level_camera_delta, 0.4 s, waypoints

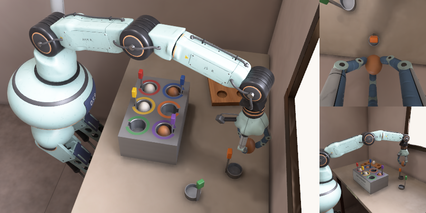R 269 917 652, 8 100 -4, 58 -1 82, 36, tips 0 -23 146, 23 14 147, -23 14 146. Base. Camera 1088, 0 75 66, 100 1 0

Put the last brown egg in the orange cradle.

R483578500505502508485t500507497i490494496m509496497 B500500500
